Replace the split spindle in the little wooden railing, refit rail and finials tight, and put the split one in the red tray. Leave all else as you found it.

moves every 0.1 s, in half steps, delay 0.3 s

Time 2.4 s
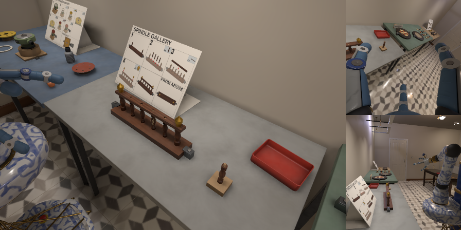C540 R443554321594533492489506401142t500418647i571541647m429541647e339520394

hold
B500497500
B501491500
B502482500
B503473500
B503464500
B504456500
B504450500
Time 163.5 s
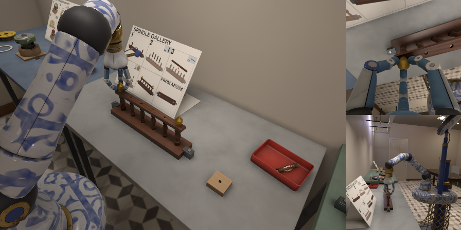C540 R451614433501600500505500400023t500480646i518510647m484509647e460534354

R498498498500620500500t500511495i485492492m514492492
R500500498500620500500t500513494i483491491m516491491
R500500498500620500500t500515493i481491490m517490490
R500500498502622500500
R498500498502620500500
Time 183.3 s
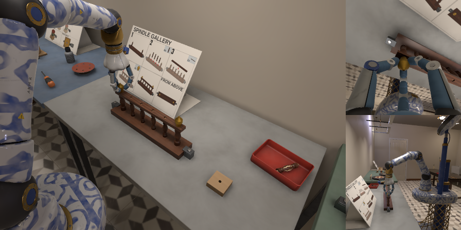C540 R451615433500600500572500431020t500482645i517510646m486508646e427529358

R504498500500568500500
R506496500500558500500i465489479m523481480
R506498498498554500500e469516512
R504500496498540500500i464492478m521476480e457522517
R504498496498524500500e461522512
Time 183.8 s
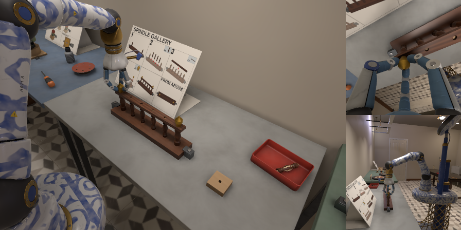C540 R450615434500600500484500401021t500482645i521505646m491513645e422531360

R502498498500494500500i463494479m520474480e510496497
R502498498500486500500
Rt500520489i462495478m520473479
hold
Ri463496478m520472478
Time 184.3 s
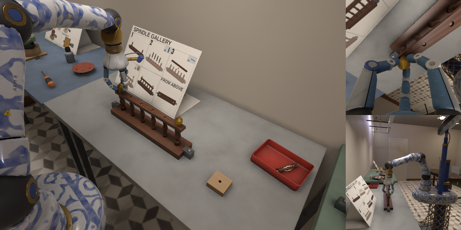C540 R450615434500600500466500406020t500482645i520505646m491513645e416534362

R502500498500500500500t500514493i473495487m516481486
R504500496500494500500t500503499i493499498m504495498
R506498496498488500500t500499500i501500500m500501500
R506498496498484500500t500499500i501501500m499501500
R504494496498486500500t500501499m501500499
R502478498500492500500t500501499m501500499
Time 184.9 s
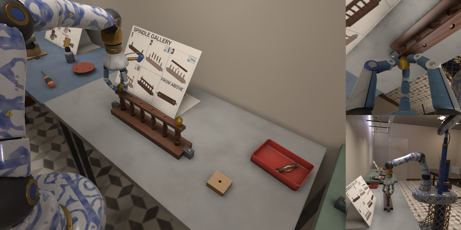C540 R450615434500600501469501405021t500481645i520505646m490513645e418533361

R502462498504494500500t500497499i504503500m497502499
R500446494512484497500t500488500i508508500m485505499
R497442490522474493500t500482501i512511500m479506500
R497448486533470490500t500480501i514513500m478507501
R495458482539470488500t500481501i516512501m480507501
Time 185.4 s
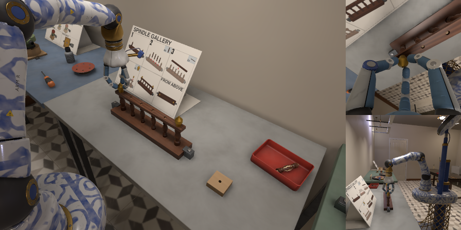C540 R451611433500600501479501402025t500479645i522506646m489514645e419531360

R495462480541472484500t500481501i516512501m482508501
R495464480539472482500t500482500i517511500m483509500
R495466478537472482500t500482500i516510500m483509500
R495468480531476482500t500482500i517510500m483509500
R495470482521482485500t500485501i516510500m483509500
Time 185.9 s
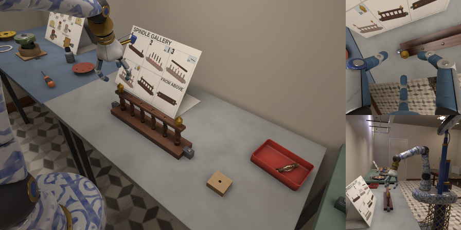C540 R451598430506595532506531405079t500451647i541523647m460524647e419515338

R497476488511486489500t500485500i515509499m484509500
R500488494
Rt500493499
Rt500498499
Rt500499500
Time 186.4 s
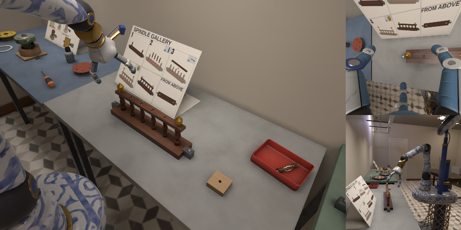C540 R450589426511583555530550419136t500424647i566538647m434538647e424508318

hold
hold
hold
hold
hold
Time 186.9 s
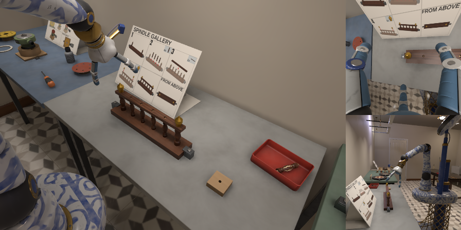C540 R450589426510583555531550419142t500418647i571541646m429541647e424508318

hold
hold
hold
hold
hold
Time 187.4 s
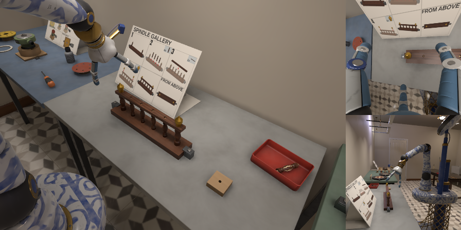C540 R450589426510583555531550419142t500418647i571541646m429541647e424508318

done
